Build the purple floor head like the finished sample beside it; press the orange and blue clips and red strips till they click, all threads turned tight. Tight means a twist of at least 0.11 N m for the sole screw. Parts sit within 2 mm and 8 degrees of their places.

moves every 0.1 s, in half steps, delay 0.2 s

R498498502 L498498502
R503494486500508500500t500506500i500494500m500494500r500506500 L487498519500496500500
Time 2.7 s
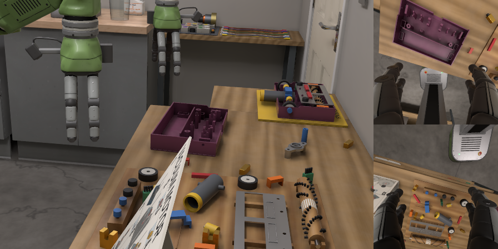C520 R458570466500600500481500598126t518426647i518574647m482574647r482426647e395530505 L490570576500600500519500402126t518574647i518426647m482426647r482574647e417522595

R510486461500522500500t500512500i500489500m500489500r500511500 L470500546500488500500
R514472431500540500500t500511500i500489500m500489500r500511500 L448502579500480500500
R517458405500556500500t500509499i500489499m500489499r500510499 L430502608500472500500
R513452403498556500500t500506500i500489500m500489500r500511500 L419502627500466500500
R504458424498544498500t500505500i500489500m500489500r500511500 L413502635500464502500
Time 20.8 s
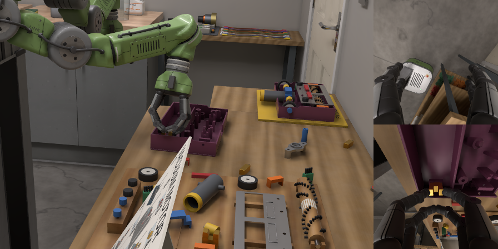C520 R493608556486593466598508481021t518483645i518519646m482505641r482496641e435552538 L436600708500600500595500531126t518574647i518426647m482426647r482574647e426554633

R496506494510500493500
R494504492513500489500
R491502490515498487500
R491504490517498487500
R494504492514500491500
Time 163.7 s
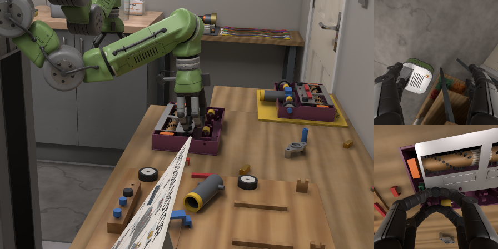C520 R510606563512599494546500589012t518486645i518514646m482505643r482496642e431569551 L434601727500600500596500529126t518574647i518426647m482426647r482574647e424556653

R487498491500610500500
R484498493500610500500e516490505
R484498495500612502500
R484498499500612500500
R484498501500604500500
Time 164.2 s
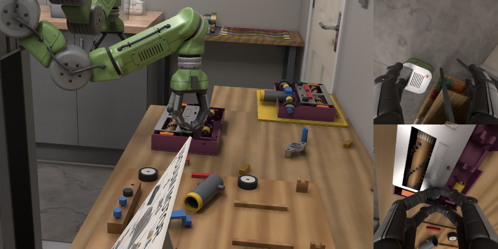C520 R507606560501599486600500505012t518486645i518514646m482505643r482496642e435568552 L434601727500600500596500529126t518574647i518426647m482426647r482574647e424555652

R490498501500564500500
hold
R496498498500502500500t501528484i499459473m500470479r500530479
Rt501523489i499466481m500477486r500523486e498482500
Rt500516493i499474487m500485492r500515492
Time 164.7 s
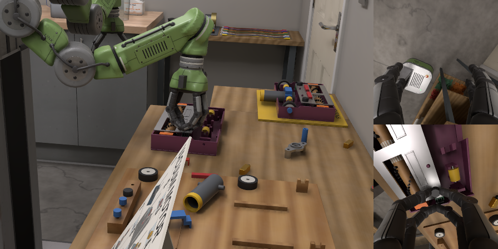C520 R505606561494599487590500457012t518486646i518514646m482505643r482496642e436566552 L434601727500600500596500529126t518574647i518426647m482426647r482574647e424555652

Rt500514494i499477489m500488494r500512494e500486500
R498498500i499477490
Ri499477490m500487494r500513494
Rt500512496i499483493m500490496r500510496e500486500
R498496500t500504499i500494498m500496499r500504499
R498494498500498500500t500499500i500500499m500500499r500500499
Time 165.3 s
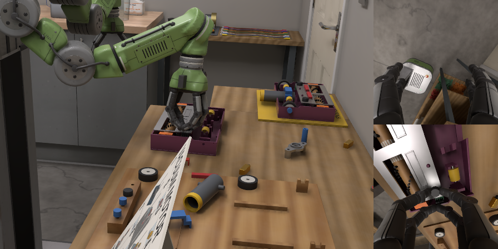C520 R505606561494599487591500458014t519485646i518515646m482507643r482495643e436565552 L434601727500600500596500529126t518574647i518426647m482426647r482574647e424555652

R502494498500478500500i500501499m500501499r500499499
R506496498502452500500t500498499i500501499m500501499r500498499
R508498498502422500500t500498499i500502500m500502500r500498500
R510498497500402500500t500496499i500504500m500506501r500493501
R512498499500392500500t500496500i500504500m500509502r500490502
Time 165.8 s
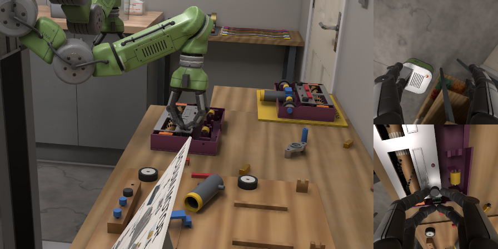C520 R506605561498599486600500490019t519482646i518517646m482509643r482493643e435565552 L434601727500600500596500529126t518574647i518426647m482426647r482574647e424555652

R512500503500390500500t500499501m500509503r500489503
R510500505500388498500m500507502
R509498510500388498500r500495501
R505498510500390500500m500503501r500497501
R505498512500390500500
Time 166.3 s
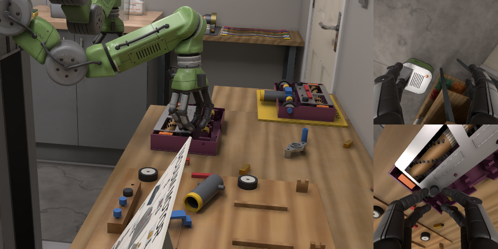C520 R510605562511599491560500580025t519479647i518520646m482519646r482481646e431565551 L434601727500600500596500529126t518574647i518426647m482426647r482574647e424555652

R501500512500390500500
R499500512500388500500
R495500512500388500500
R493498512500390500500
R489500511500390500500
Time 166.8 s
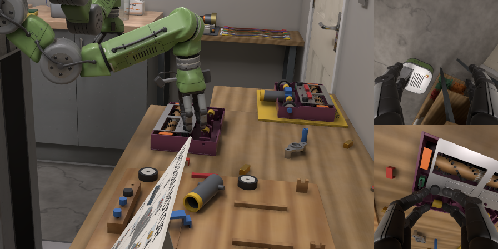C520 R510605566513599505461500592025t519479647i518520646m482521647r482479647e429564550 L434601727500600500596500529126t518574647i518426647m482426647r482574647e424555652

R486500509500388500500
R486498505500388500500
R486498503500388500500
R484500501500388500500
R484500499500390500500
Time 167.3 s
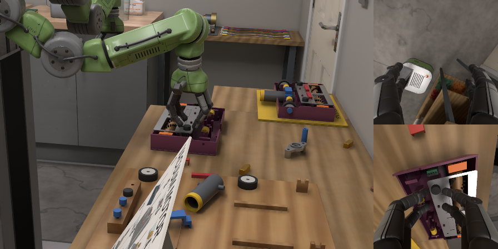C520 R507605569502599513401500514025t519479647i518520646m482521647r482479647e431559549 L434601727500600500596500529126t518574647i518426647m482426647r482574647e424555652

R486498495500390500500
R486498493500388500500
R487498489500388500500
R489498487500388500500
R491500486500388500500
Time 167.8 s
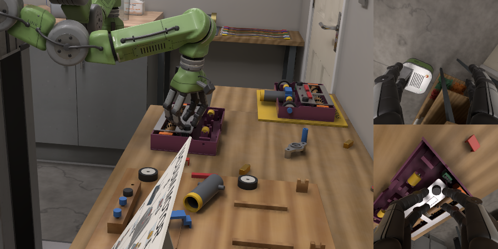C520 R503605567489599508438500422025t519479647i518520646m482521647r482479647e434551550 L434601727500600500596500529126t518574647i518426647m482426647r482574647e424555652

R495500484500390500500
R499500484500388500500
R499500486500396500500
R500500492500434500500
hold
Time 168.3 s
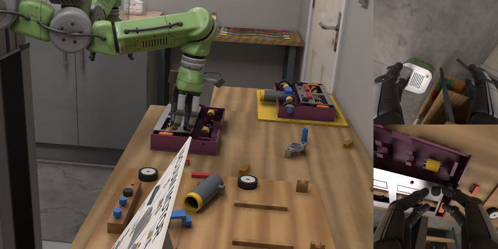C520 R502606563487599495534500406025t519479647i518520646m482521647r482479647e435545551 L434601727500600500596500529126t518574647i518426647m482426647r482574647e424555652

R498500498t500499500
hold
Rt500503500i500498501m500496500r500503500
R498502498t500506500i500493501m500494500r500508500
R498502496i500490500r500505500
R498502496t500505500i500494500m500494500r500505500
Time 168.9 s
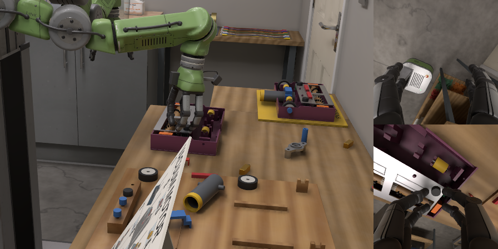C520 R503606563488599494543500410021t519482647i518519647m482518647r482482647e435544551 L434601727500600500596500529126t518574647i518426647m482426647r482574647e424555652

R498502498500504500500t500501499i500498499m500498499r500501499
R496502502500522500500t500514494i500481491m500482492r500518492
R496502504500546500500t500525487i500465480m500468481r500533481
R496500508500576500500t500532481i500455469m500461472r500539472
R497500512500600500500i500456470m500467476r500533476
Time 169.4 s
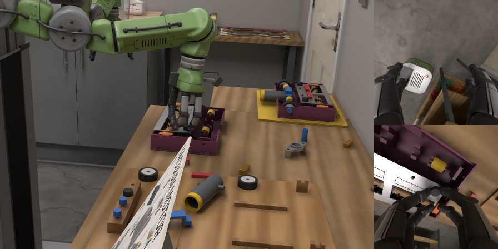C520 R502606563487599496527500404013t519485646i518515646m482505643r482495643e435545551 L434601727500600500596500529126t518574647i518426647m482426647r482574647e424555652

R499498514502610500500t500531481
R503498514502612500500t500531482i500456470
R507498512500612500500
R509498510500612500500
R510498507500612500500
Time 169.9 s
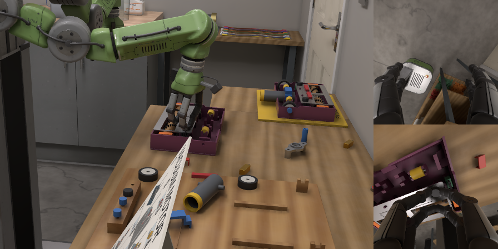C520 R503606567489599509435500424012t519486646i518514646m482505642r482496642e434552550 L434601727500600500596500529126t518574647i518426647m482426647r482574647e424555652

R510498505500610500500
R512498501500610498500
R514498499500612498500
R514498495500612500500
R512498493500612500500
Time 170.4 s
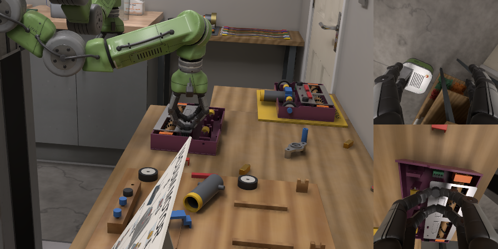C520 R507606568503599513402500518012t519486646i518514646m482505642r482496642e431561549 L434601727500600500596500529126t518574647i518426647m482426647r482574647e424555652

R510498491500612500500
R507498488500612500500
R505498486500612500500
R503498486500612498500
R501498484500612498500
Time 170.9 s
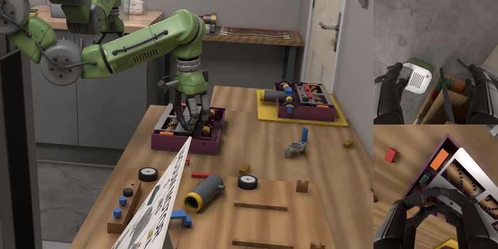C520 R510606566512599505465500594012t519486646i518514646m482505642r482496642e429566550 L434601727500600500596500529126t518574647i518426647m482426647r482574647e424555652

R497498484500612500500
R493498484500612502500
R491498486500610500500
R489498489500610500500
R485498491500612500500
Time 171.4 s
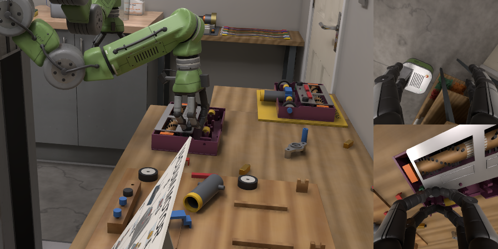C520 R510606562511599492563500577012t519486646i518514646m482505642r482496642e431568551 L434601727500600500596500529126t518574647i518426647m482426647r482574647e424555652

R484498493500612500500
R484498495500610502500
R484498499500610502500
R486498501500604500500
R490498501500566500500
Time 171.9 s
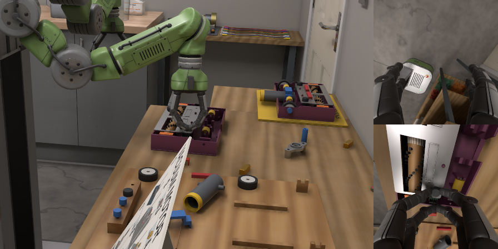C520 R506606560498599486599500485012t519486646i518514646m482505642r482496642e435567552 L434601727500600500596500529126t518574647i518426647m482426647r482574647e424555652

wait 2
R498498498500500500500
hold
Rt500524488i500465480m500474484r500525484
R498496498t500509497i500487495m500490496r500509496
R498492498500496500500t500499500i500500501m500500501r500500501
R500486498500476500500i500501500m500501500r500499500
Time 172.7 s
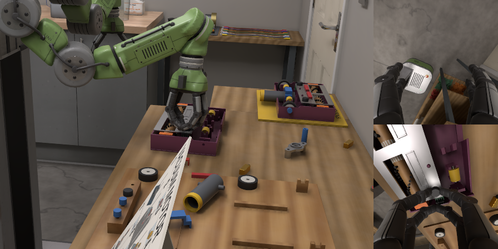C520 R505606560494599487590500457012t519486646i518514646m482505643r482495642e436566552 L434601727500600500596500529126t518574647i518426647m482426647r482574647e424555652

R504482498500452500500t500499499i500501499m500501499r500499499
R508490498500422500500t500498499i500502499m500501499r500499499
R512496499502400500500t500497500i500503500m500507501r500493501
R512500501502390500500t500498501m500509503r500491503
R512500503500388500500i500502500m500509503r500491503
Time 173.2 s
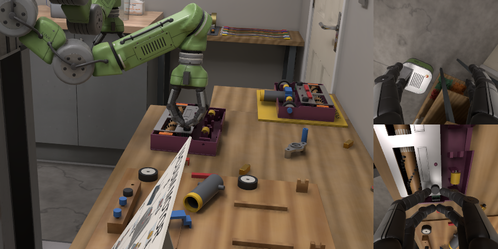C520 R506604560500599486600500500017t519483645i518517646m482508643r482492643e435565552 L434601727500600500596500529126t518574647i518426647m482426647r482574647e424555652

R510500505500388500500m500506502r500494502
R508498508500388500500t500499500r500496501
R505498512500388500500m500502500
R503500512500388500500
R501500512500388500500m500501500
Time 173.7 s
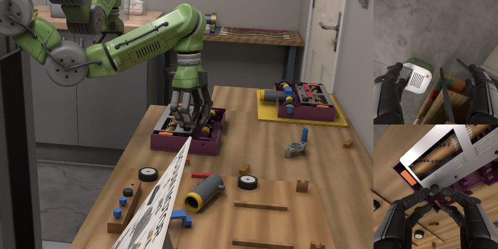C520 R510604562512599493550500587021t519481646i518519646m482518646r482482646e431566551 L434601727500600500596500529126t518574647i518426647m482426647r482574647e424555652

R499500512500388500500
R495498514502388500500
R493498512502388500500
R489500511500388498500
R486498509500388498500
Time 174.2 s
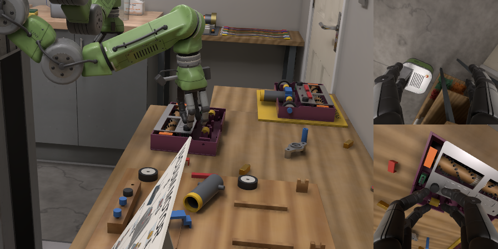C520 R510604567511599507450500587022t519481646i518519646m482519646r482482646e430563550 L434601727500600500596500529126t518574647i518426647m482426647r482574647e424555652

R484498505500388500500
R484500503500388500500
R484500499500388500500
R484500497500388500500
R486498495500386500500
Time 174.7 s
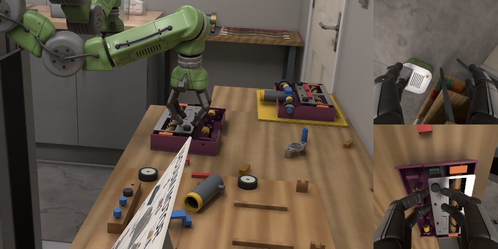C520 R506604569500599514400500501022t519481646i518519646m482519646r482482646e432557549 L434601727500600500596500529126t518574647i518426647m482426647r482574647e424555652

R487498491500386500500
R487498489500388500500
R489500489500396500500
R494500492500434500500
R496498496500476500500
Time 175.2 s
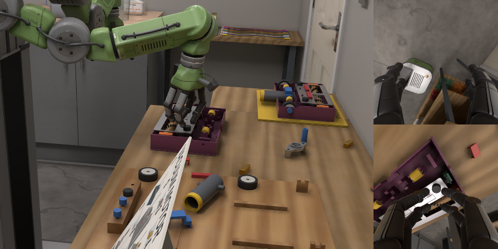C520 R503604567488599507449500414022t519481646i518519646m482519646r482482646e435549550 L434601727500600500596500529126t518574647i518426647m482426647r482574647e424555652

R498498498
hold
Rt500502500i500498500m500498500r500502500
R498500496t500504500i500496500m500496500r500504500
R498502494t500504500i500496500
R500502496t500504500i500496500m500496500r500504500
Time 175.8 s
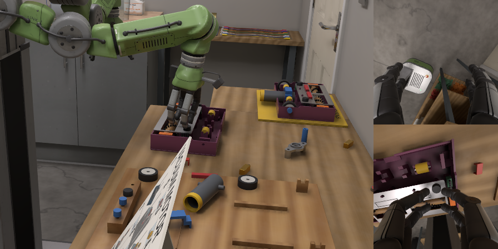C520 R502604566487599504467500406019t519483646i518518646m482517646r482483646e435548550 L434601727500600500596500529126t518574647i518426647m482426647r482574647e424555652

Rt500504500i500496500m500496500r500504500
Rt500504500i500496500m500496500r500504500e496480498
Rt500504500i500496500m500496500r500504500e496484500
Rt500504500i500501500m500496500r500504500
Rt500505500i500501500m500496500r500504500
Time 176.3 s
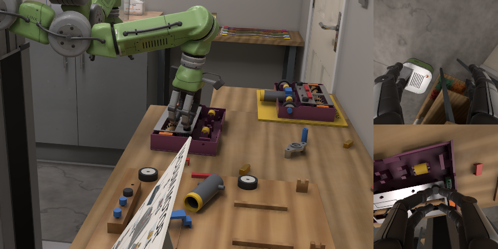C520 R502604565487599504467500406008t519488646i518512647m482511646r482489646e435547550 L434601727500600500596500529126t518574647i518426647m482426647r482574647e424555652

R498504498t500505500m500496500r500504500
R498506498500504500500t500505500m500495500r500504500
R498508500500522500500t500501500i500499500m500499500r500501500
R498510502500544500500t500513493i500479491m500481490r500519490
R502510504500572502500t500526483i500461476m500464474r500536474
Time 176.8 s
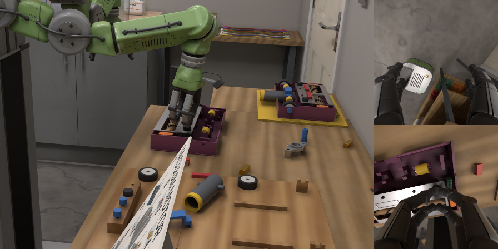C520 R503604566488599505461500408004t519494647i518514647m482507647r482493647e435547550 L434601727500600500596500529126t518574647i518426647m482426647r482574647e424555652

R504510506502594502500t500534474i500451461m500455460r500545460
R506510506502606502500r500543462
R508510504500606502500m500457462
R510510501500606502500
R510510501502608502500
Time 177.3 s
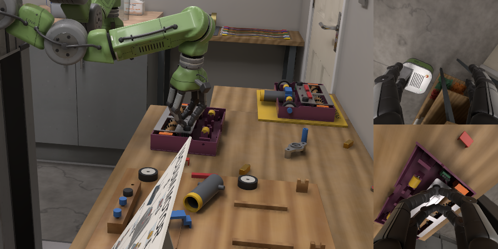C520 R505604568496599512406500466004t519494646i518513646m482504645r482496645e433554549 L434601727500600500596500529126t518574647i518426647m482426647r482574647e424555652

R510510497502608500500
R510510495502606500500
R510510493502606500500e486520501
R508510494502606500500e488514501
R508510492502606500500
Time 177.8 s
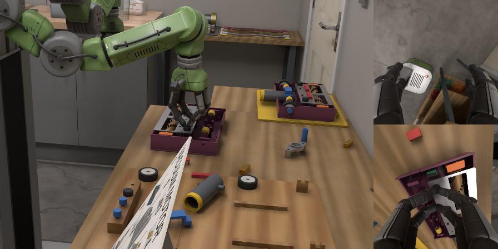C520 R509604567509599511420501560004t519494646i518513646m482504645r482496645e430560549 L434601727500600500596500529126t518574647i518426647m482426647r482574647e424555652

R505510490502608500500
R503510488502608500500
R501510488500606500500
R499510488500606500500
R497510488500606500500
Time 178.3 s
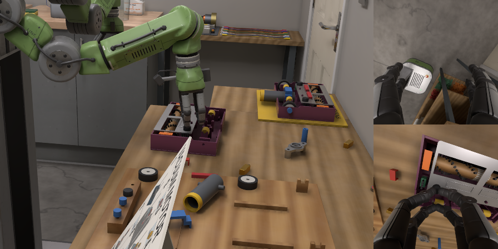C520 R510604563513599499505500600004t519493646i518513646m482504645r482496645e429563550 L434601727500600500596500529126t518574647i518426647m482426647r482574647e424555652

R495510488500602498500
R493510490500592498500
R496510492500580498500
R496510492500568500500
R496508494500554500500
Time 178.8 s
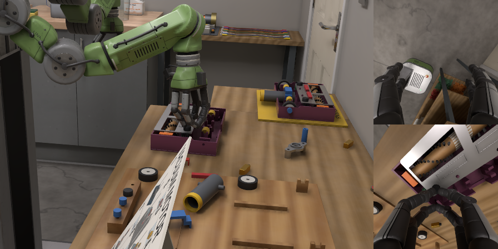C520 R508604561508599489579500561004t518493646i518513646m482504645r482496645e432565551 L434601727500600500596500529126t518574647i518426647m482426647r482574647e424555652

R498508494498542500500
R500508494498524500500
hold
R500508496500504498500
hold
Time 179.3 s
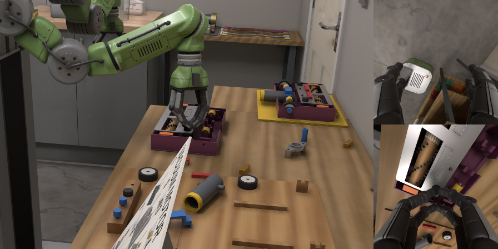C520 R507604560504599487594500535004t517493646i518512646m482504645r482496645e433565551 L434601727500600500596500529126t518574647i518426647m482426647r482574647e424555652

R502508496498502500500
hold
hold
R502504494i500453463m500458463r500542464
R502500494t501525483i500462474m500468475r500532476
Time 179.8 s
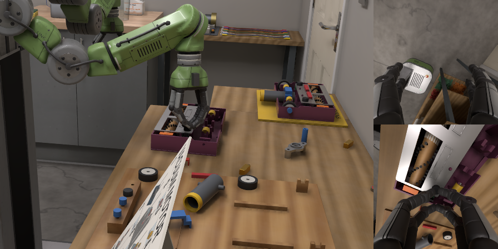C520 R507604560505599487594500535004t517493646i518512646m482504645r482496645e433565551 L434601727500600500596500529126t518574647i518426647m482426647r482574647e424555652

R502494496t501505495i500486492m500493494r500507494
R500484496t501489500i500505500m500513501r500487501
R498472496t501483503i500512502m500515502r500485502
R498464498t500487503
R498476500i500507502
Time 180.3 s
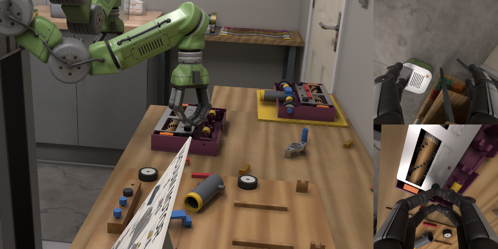C520 R508601560505599487594500534011t518485645i518513645m482513645r482488645e434563552 L434601727500600500596500529126t518574647i518426647m482426647r482574647e424555652

R498490500t500499500i500503501
hold
hold
R489502473502476504500t500497500i500503500m500503500r500497500
R479502445502448506500t500496500i500504500m500504500r500495500
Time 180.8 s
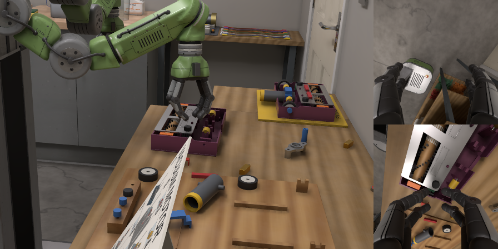C520 R508598560505599487594500534023t518480646i518520647m482520646r482481646e434561552 L434601727500600500596500529126t518574647i518426647m482426647r482574647e424555652

R478502421504422508500i500504500r500496500
R485502405505406510500
R498502390505400510500
R508504383504396508500
R502504380504396506500
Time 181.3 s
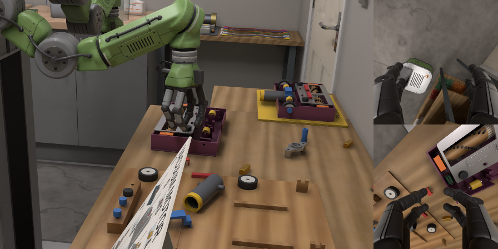C520 R504599538504600494548503587031t518476646i518524647m482524647r482476646e429559546 L434601727500600500596500529126t518574647i518426647m482426647r482574647e424555652

R487502376504396504500
R463502378504396500500
R444502385504396498500
R426502396504396498500
R419502406506396496500
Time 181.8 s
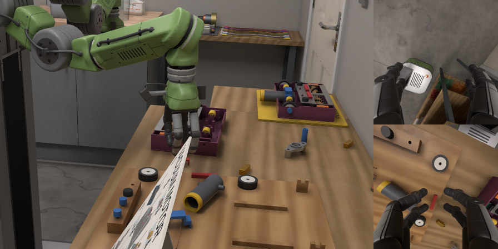C520 R499600506503600503455498590032t518476646i518524647m482524647r482476646e429553538 L434601727500600500596500529126t518574647i518426647m482426647r482574647e424555653

R416504420506396496500
R418504432504400494500e481484487
R437510449504420494500e489496489
R460516464504442496500
R483512481500468498500
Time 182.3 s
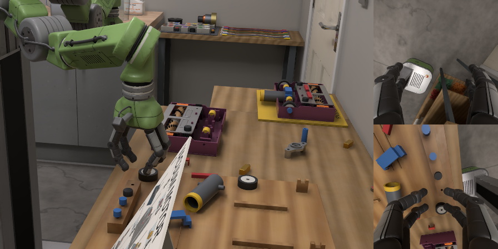C520 R479601486502599512402500522032t518476646i518524647m482524647r482476646e424548534 L434601727500600500596500529126t518574647i518426647m482426647r482574647e424555652

hold
hold
hold
hold
R498500500
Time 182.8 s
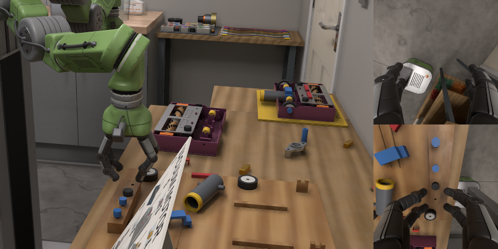C520 R477603484501599512400500508032t518476646i518524647m482524647r482476646e424548533 L434601727500600500596500529126t518574647i518426647m482426647r482574647e424555652

R498508500
R500524504
R500534504
R500532502500500500500
R500522500
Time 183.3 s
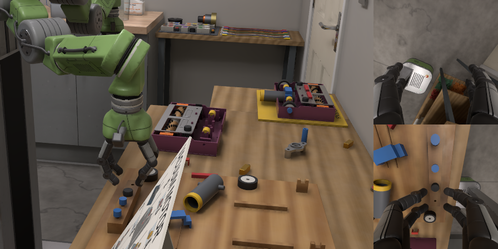C520 R477607484501599512400500508032t518476646i518524647m482524647r482476646e424550534 L434601727500600500596500529126t518574647i518426647m482426647r482574647e424555652

R500510500
hold
hold
R498500502t500502500i500497500m500497500r500502500
R498502500t500508500i500491500m500492500r500508500
Rt500511500i500488500m500488500r500512500
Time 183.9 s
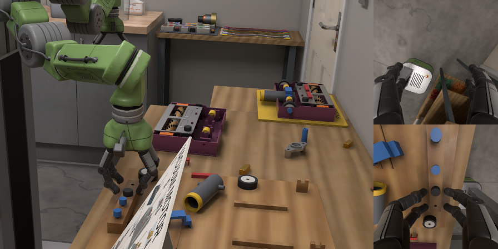C520 R477610485501599512400500508031t518477646i518524647m482523647r482476646e424551534 L434601727500600500596500529126t518574647i518426647m482426647r482574647e424555652

Rt500511500i500489500m500489500r500511500
Rt500507497i500488495m500489496r500511496
R498496500t500518490i500472484m500476486r500524486
R498478500t500528483i500459472m500465475r500534476
R500458500t500529483i500460473r500530479
